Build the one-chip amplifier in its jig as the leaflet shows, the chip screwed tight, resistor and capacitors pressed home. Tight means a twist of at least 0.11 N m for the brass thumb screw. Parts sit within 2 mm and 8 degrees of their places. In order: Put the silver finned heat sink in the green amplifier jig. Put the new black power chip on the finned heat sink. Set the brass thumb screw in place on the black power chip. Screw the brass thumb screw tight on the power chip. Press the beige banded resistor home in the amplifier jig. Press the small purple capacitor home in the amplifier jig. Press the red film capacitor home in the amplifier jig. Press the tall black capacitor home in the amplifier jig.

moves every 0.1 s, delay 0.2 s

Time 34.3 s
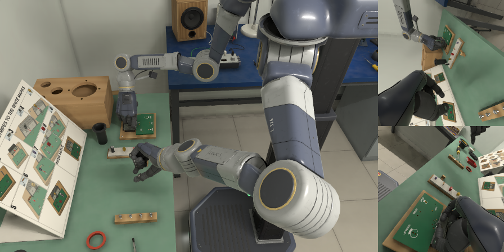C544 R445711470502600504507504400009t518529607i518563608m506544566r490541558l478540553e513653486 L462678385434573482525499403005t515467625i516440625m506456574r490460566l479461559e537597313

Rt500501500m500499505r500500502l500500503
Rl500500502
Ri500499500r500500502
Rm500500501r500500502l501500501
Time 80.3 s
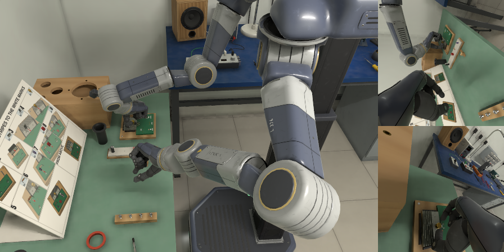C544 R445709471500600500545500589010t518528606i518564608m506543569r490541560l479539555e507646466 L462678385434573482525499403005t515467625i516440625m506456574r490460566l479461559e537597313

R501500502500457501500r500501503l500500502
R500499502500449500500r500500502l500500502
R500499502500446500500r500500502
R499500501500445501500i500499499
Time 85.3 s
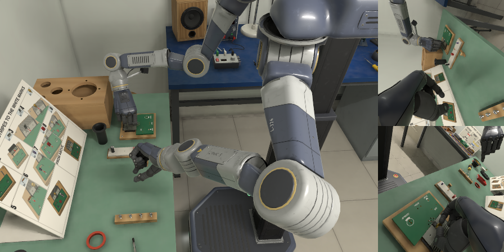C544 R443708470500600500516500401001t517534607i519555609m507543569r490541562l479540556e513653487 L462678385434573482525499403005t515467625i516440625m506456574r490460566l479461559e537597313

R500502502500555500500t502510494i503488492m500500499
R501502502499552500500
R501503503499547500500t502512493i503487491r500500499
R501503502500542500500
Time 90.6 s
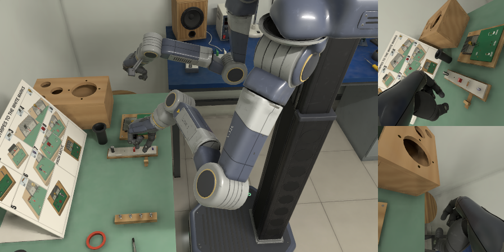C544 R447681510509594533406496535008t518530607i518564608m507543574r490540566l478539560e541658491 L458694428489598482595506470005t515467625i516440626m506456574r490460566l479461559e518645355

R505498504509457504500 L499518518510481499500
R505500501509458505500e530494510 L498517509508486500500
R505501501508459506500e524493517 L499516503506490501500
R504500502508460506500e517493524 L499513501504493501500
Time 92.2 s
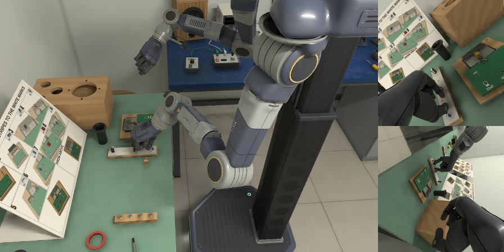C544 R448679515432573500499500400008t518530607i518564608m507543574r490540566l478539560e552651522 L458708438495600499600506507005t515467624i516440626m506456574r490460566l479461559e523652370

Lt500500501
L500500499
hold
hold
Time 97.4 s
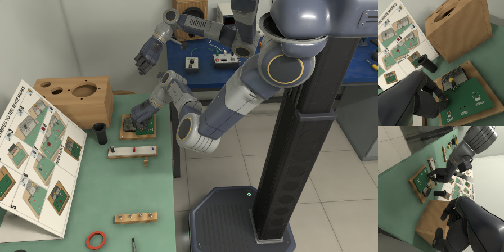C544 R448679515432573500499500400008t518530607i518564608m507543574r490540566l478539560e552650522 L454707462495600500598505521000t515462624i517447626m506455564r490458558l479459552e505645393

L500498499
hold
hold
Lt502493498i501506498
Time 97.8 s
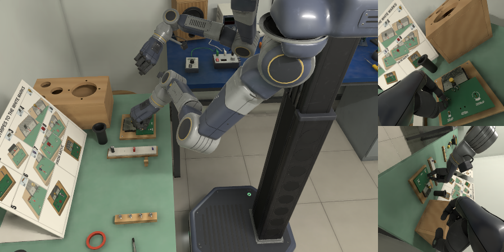C544 R448679515432573500499500400008t518530607i518564608m507543574r490540566l478539560e552650522 L454707462495600500598505521000t515462625i517448626m506455564r490458558l479459552e505645393

Lt500497499i500502499
Lt500501500i500499500
Lt500502500i500498500
Lt501503500i500497500
Lt500504500i499495500
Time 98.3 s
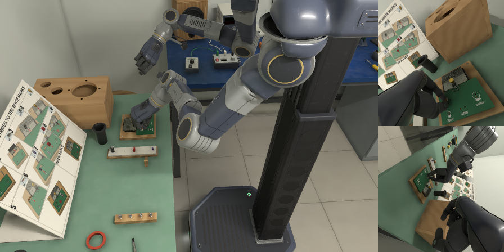C544 R448679515432573500499500400008t518530607i518564608m507543574r490540566l478539560e552650522 L453707462495600500598505521000t515464625i517446626m506455564r490458558l479459552e505645393

Lt500504500i499493500m500499503r500502503l500501503
Lt500501500i499495500m500501507r500502504l500501504
Lm500501505r500502504l500501502
Lr500502503l500500502
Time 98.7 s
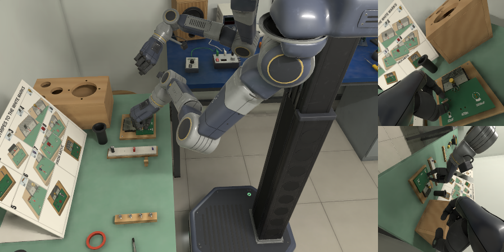C544 R448679515432573500499500400008t518530607i518564608m507543574r490540566l478539560e552650522 L453707462495600500598505521006t515468625i516440626m506455567r490459560l478460555e505645393

Lm500500502r500501503
hold
Lm500500502l501500502
Lm500500502r500499501
Lm500500502r500499501
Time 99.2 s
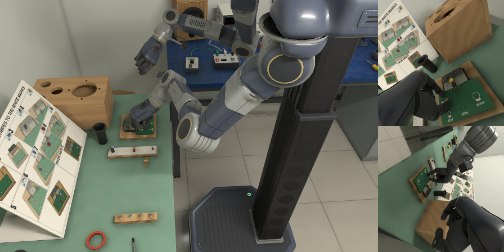C544 R448679515432573500499500400008t518530607i518564608m507543574r490540566l478539560e552650522 L453707462495600500598505521005t515467625i516439626m506456572r490461565l479460558e505645393

L501498500m500500502r500499501l500500501
L501494499500501500500
L502488498500504500500r500500501l500501501
L503485495500507500500
L505485491500511500500
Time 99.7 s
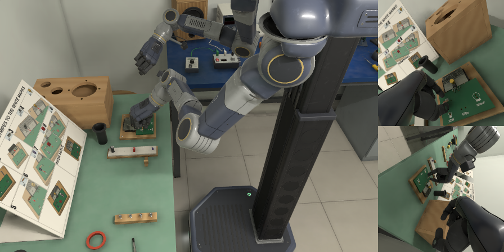C544 R448679515432573500499500400008t518530607i518564608m507543574r490540566l478539560e552650522 L453704462495600500598505519005t515467625i516439626m506456574r490460566l478460559e505645391

L509488483499515501500e511507469
L513492475499518501500
L515495471500518500500e535514462
L515496472500517500500e538511466
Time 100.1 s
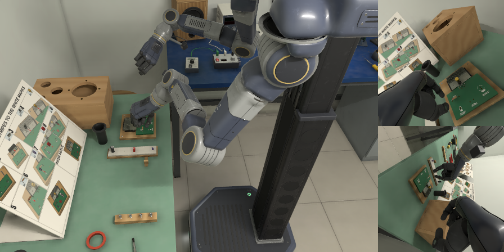C544 R448679515432573500499500400008t518530607i518564608m507543574r490540566l478539560e552651522 L457699455495600500600506498005t515467625i516439626m506456574r490460566l478461559e510648379

L514498473500516501500e529503465
L513502472500517501500e518494460
L512506474500518500500
L509511481499516500500
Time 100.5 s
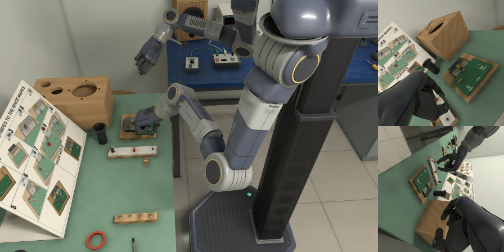C544 R448679515432573500499500400008t518530607i518564608m507543574r490540566l478539560e552650522 L463698444493600502596507472005t515467625i516439626m506456574r490460566l478461559e523650363

L506514488499513500500
L503514494500509500500
L502513497500506500500
L501511499500504499500
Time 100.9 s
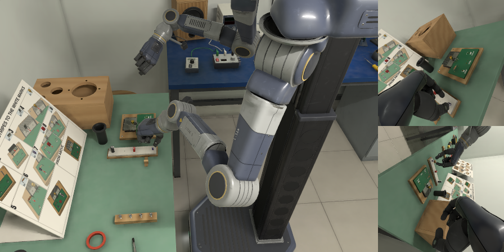C544 R448679515432573500499500400008t518530607i518564608m507543574r490540566l478539560e552650522 L465704439493600503588507453005t515467625i516439626m506456574r490460566l478461559e523645352

L501508499
L500504499
hold
hold
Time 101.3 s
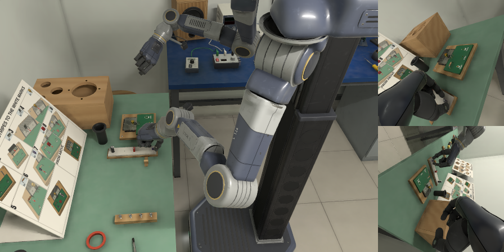C544 R448679515432573500499500400008t518530607i518564608m507543574r490540566l478539560e552650522 L466708438495600503586506450005t515467625i516439626m506456574r490460566l478461559e522645352

Lt499496500i500503500
Lt500494500i501506500
L501500500t500494500
Lt500494500i501506500
Lt500497499i500503499
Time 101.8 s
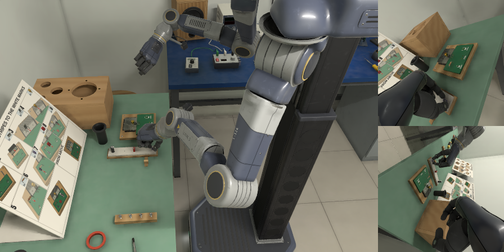C544 R448679515432573500499500400008t518530607i518564608m507543574r490540566l478539560e552650522 L465708438495600503586506450000t515463625i516443626m506456574r490460566l478461559e522645352

Lt501493497i501507497m500500499r500499499l501500499
Lt501489495i501511495m500500497r500500497l501500497
Lt501488495i502512495
Li502511496m500500497r500500497l501500497
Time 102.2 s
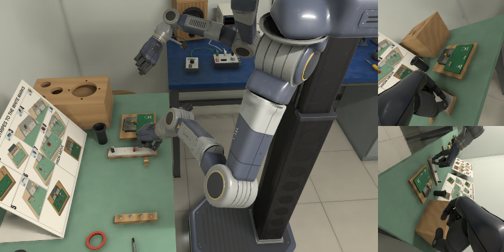C544 R448679515432573500499500400008t518530607i518564608m507543574r490540566l478539560e552650522 L465708438495600503586506450000t515461624i516445625m506456573r490460565l479461558e522645352

L501499500m500500497r500500497
Lt501492498i501507498m500500497r500500497l501499498
Lt501495499i500504499m500500497r500500497l500500498
Li501505498m500500497r500499498l500499498
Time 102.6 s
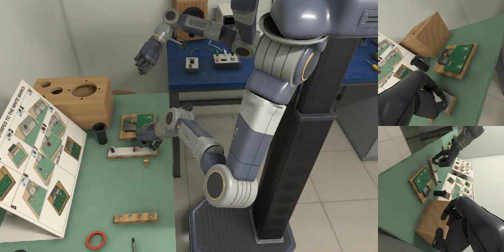C544 R448679515432573500499500400008t518530607i518564608m507543574r490540566l478539560e552650522 L465708438495600503586506450000t515461624i516445625m506456569r490460561l479461555e522645352

hold
L501495500r500498499l500499500
L501489500
L500485503
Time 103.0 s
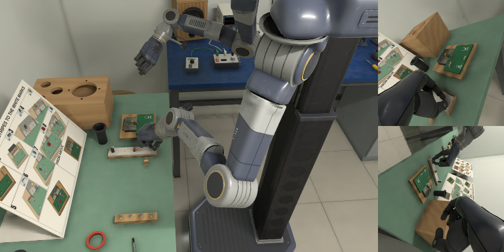C544 R448679515432573500499500400008t518530607i518564608m507543574r490540566l478539560e552650522 L466707439495600503586506450000t515462624i516445625m506456566r490459559l479459553e522645352

L499485508500501500500
L496487518
L494490528
L493494536e482506531
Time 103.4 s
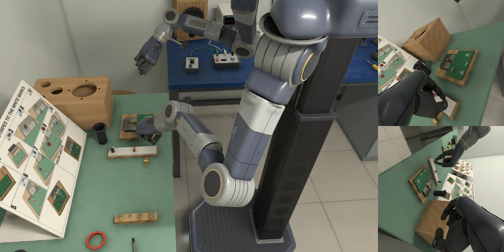C544 R448679515432573500499500400008t518530607i518564608m507543574r490540566l478539560e552650522 L464701443495600503586506449000t515462624i516445625m506456566r490458559l479459553e519645354

L493498539t502494498m500500501e478502533
L493502534t502493498i501506498
L495505527501501501500t502492498i501508498m500500499r499500499l500500499
L497509516t501491497i501509497m500500498r499499498
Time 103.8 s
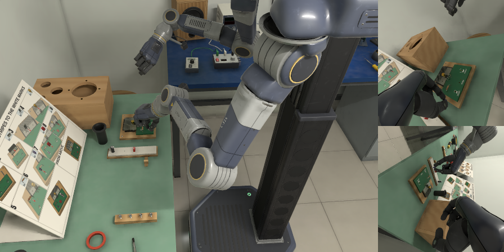C544 R448679515432573500499500400008t518530607i518564608m507543574r490540566l478539560e552650522 L461700458495600503586505449000t515461624i516445625m506456567r490458559l479459553e510646368

L499511507t501490496i501510496m500500497l500499498
L500508502501500500500t501491497i502509497m500499498r500499498
Lt501495498i501505498
L501500499i501504499m500500501r500500501l501500501
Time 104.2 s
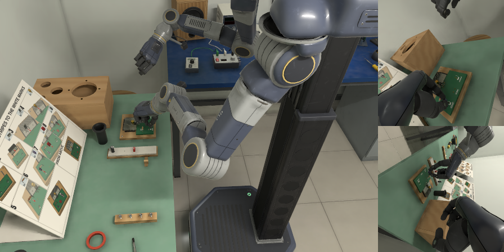C544 R448679515432573500499500400008t518530607i518564608m507543574r490540566l478539560e552650522 L460704463495600504585506448000t516461624i516445625m507455564r490457557l478458552e509646373

Lt500495499m500501502l501501502
Lm500501502r500501502
L501500498501501499500i500506498
L500500497502502499500
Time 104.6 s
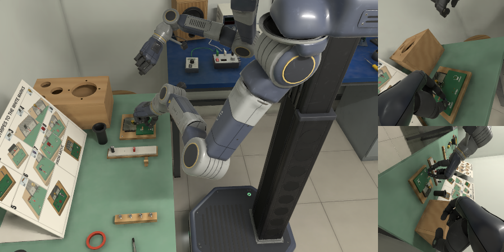C544 R448679515432573500499500400008t518530607i518564608m507543574r490540566l478539560e552650522 L460704463495600504585506448000t515461624i517444626m507456566r490458558l479459553e509646372

L500501497503502498500
L500502497503502498500
L501502498
L501503499
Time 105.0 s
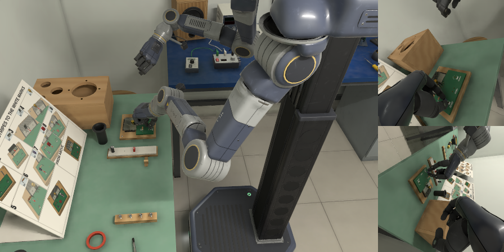C544 R448679515432573500499500400008t518530607i518564608m507543574r490540566l478539560e552650522 L460705463498600508584506446000t515461625i516444626m507456566r490458559l479459553e509646370

L501504499
L501504499
L501505499i501506498m500500501r500500501
L501506499t501493498i501507498
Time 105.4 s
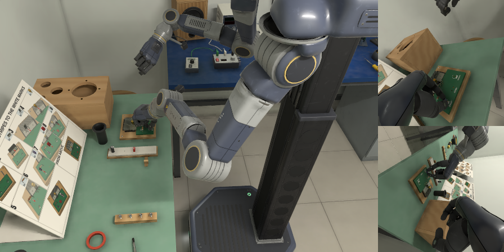C544 R448679515432573500499500400008t518530607i518564608m507543574r490540566l478539560e552650522 L460706463498600508584506446000t515461625i516445625m507456566r490458559l479459553e510646370

Lt501492497i501508497m500500499r500500499
Lt501491497i501509497m500499498r500499498l500499499
L501502499t501490496i502510496m500500497l500499498
L501500499t501489496i502511496m500499498r500499498
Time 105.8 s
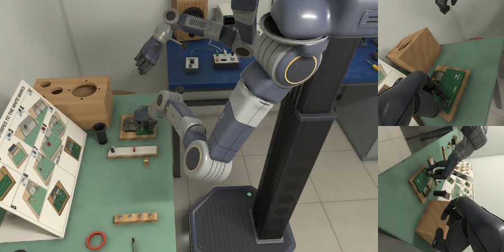C544 R448679515432573500499500400008t518530607i518564608m507543574r490540566l478539560e552650522 L460707463498600508584506446000t515461624i516445625m507456565r490458558l479459553e510646371

hold
Lm500500499l500500499
Lt501490497i501510497m500500499
Lt501492497i501509497
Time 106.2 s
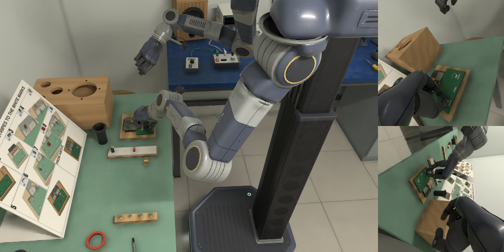C544 R448679515432573500499500400008t518530607i518564608m507543574r490540566l478539560e552650522 L460707463498600508584506446000t515461624i516445625m507455563r490457557l478458551e510646370

Lt501496499i501505498
L501501499t501495499i501506498m500501502r500500501l501500501
L502503499500499502500t501495499i501505499l501501502
L502504499t501494498i501506498m500501502r500501502
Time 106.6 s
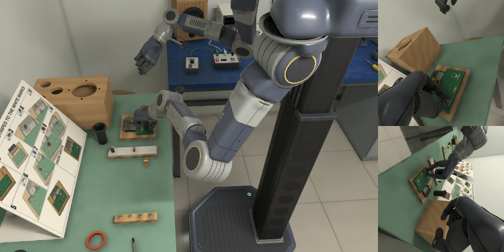C544 R448679515432573500499500400008t518530607i518564608m507543574r490540566l478539560e552650522 L460707463498600508584506446000t515461624i516445625m507455563r490457557l478458551e510646370

Lt501493498i501508497r500501501
L501503500500500500500t501493498i501509497r500500499
L501501500t501491497i502510496m500499499l500499499
L501501499t501490497i502511496m500499498
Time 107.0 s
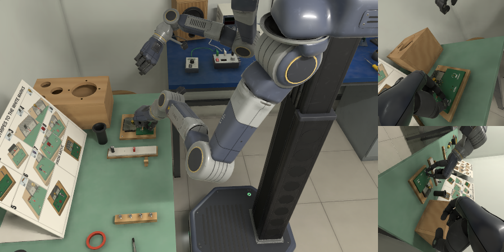C544 R448679515432573500499500400008t518530607i518564608m507543574r490540566l478539560e552650522 L460707463496600508584508447000t515461624i516445626m507456565r490458558l479459553e511647371

Li502511496r499499499l500499499
Lr499499499
Ll500500499
Lt501491497i501510497r500500499
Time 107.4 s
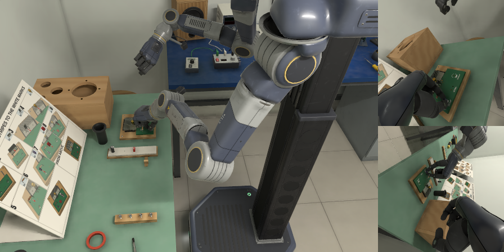C544 R448679515432573500499500400008t518530607i518564608m507543574r490540566l478539560e552650522 L460707463496600508584507447000t515461624i516445625m507455563r490457557l478458552e511647371

Lt501496499i501504499
Lt500501500i500499500r500500501l500500501
Lt500502500i500498500r500500501
Lt500504500i500498499
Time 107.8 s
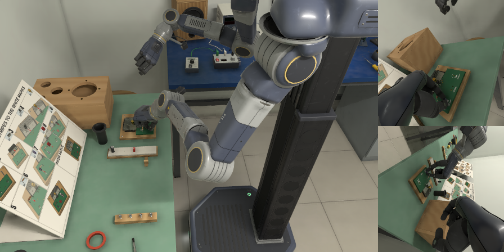C544 R448679515432573500499500400008t518530607i518564608m507543574r490540566l478539560e552650522 L460707463496600508584508447000t515461624i516444626m507455563r490457556l478458551e511647371

Lt500505500i500497499
hold
Lt500505501
Lt500505501
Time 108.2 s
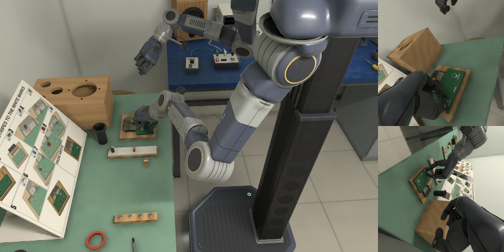C544 R448679515432573500499500400008t518530607i518564608m507543574r490540566l478539560e552650522 L460707463496600508584508447000t515463623i516441625m507455563r490457557l478458552e511647371

Lt500506501
hold
Lt500506501
hold
Lt500505502
L500500500498499499500
L500499502496497498500
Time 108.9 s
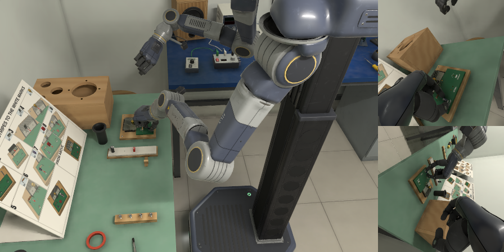C544 R448679515432573500499500400008t518530607i518564608m507543574r490540566l478539560e552650522 L460707463496600508584508447004t516466624i516440625m507455563r490457557l478458552e511647371

hold
hold
L501500499500500500500t500501500
hold
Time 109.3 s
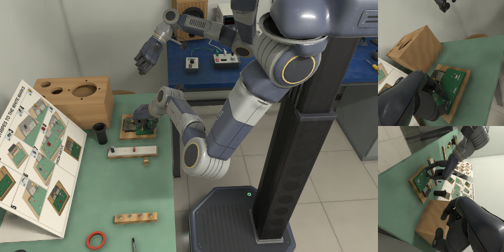C544 R448679515432573500499500400008t518530607i518564608m507543574r490540566l478539560e552650522 L460707463498600505586504449006t515469625i516440625m507455563r490457557l478458552e509646373

Lt499497500m500501509r500502508l501502506
Lt500494500i500503501m499501511r500503509l501503508
Lt500493500
Lt500492499i500505500
Lt500493499i501506499m500500501
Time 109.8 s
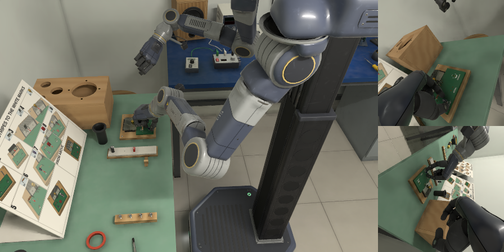C544 R448679515432573500499500400008t518530607i518564608m507543574r490540566l478539560e552650522 L460707463498600505586504449000t515464625i516442626m506456573r490460565l478461559e509646373

Lt500498499i501506499
Lt500494498i500504498
Lt501490497i501508497m500500498r500499498l501499498
Lt502485495i502511496m500500497r500500497
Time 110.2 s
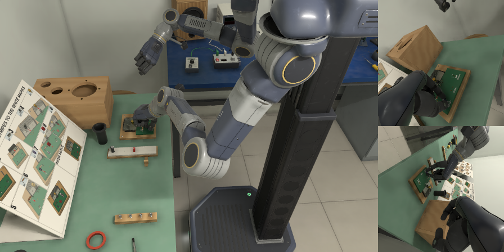C544 R448679515432573500499500400008t518530607i518564608m507543574r490540566l478539560e552650522 L460707463498600505586504449000t515463625i516445626m506456574r490460566l478461560e509646373

Lm500500497r500500497l501500497
Lt501487495m500500497r500500497l501500497
Lt501489496i501510496m500500497r500500497
Lt500493498i500506498m500500497r500500497l500500498
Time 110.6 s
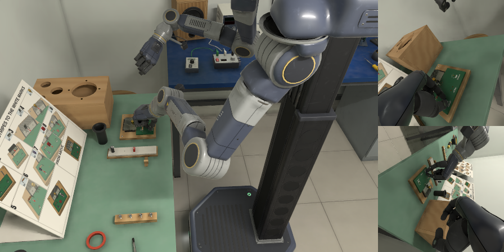C544 R448679515432573500499500400008t518530607i518564608m507543574r490540566l478539560e552650522 L460707463498600504586504449000t515461624i517445626m506456571r490460562l479461556e509646373

Lt501494498i500505498m500500497r500500497l500500498
L501500500500500502500m500500497r500499498l500499498
L502502499500500504500
L504503499500501505500t501492498r500498500l500499500
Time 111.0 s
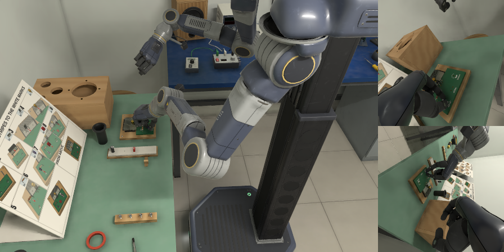C544 R448679515432573500499500400008t518530607i518564608m507543574r490540566l478539560e552650522 L460707463497600504586505449000t515462625i516445625m506456567r490460559l479460554e509647373

L504504499500501505500t501491498i501507498r500499500e505503499
L503505500500500504500i502509497r500499499l500500499
Lt503491497i502511496m500499498r500499498l500499499
L501504499t503489497i502512496l500499498
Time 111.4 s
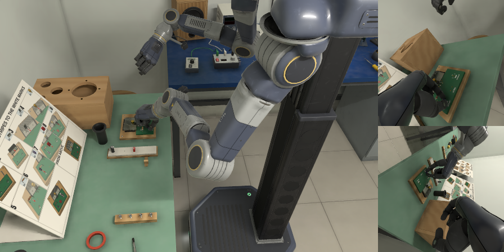C544 R448679515432573500499500400008t518530607i518564608m507543574r490540566l478539560e552650522 L460707463490599505585511448000t514460624i516444626m506456566r490458559l478459553e511648372

L501503499t504488496i502513495m500499498r499499498
hold
Lm500500499
Li501512496
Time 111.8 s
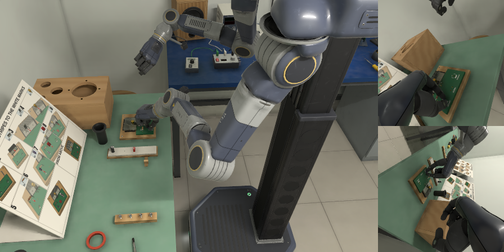C544 R448679515432573500499500400008t518530607i518564608m507543574r490540566l478539560e552650522 L460707463490599505585511448000t514460624i517444626m506455564r490457556l478458551e512648372

hold
Lt503490497i502510497
Lt501496499i501504499
Lt500501500i500500499
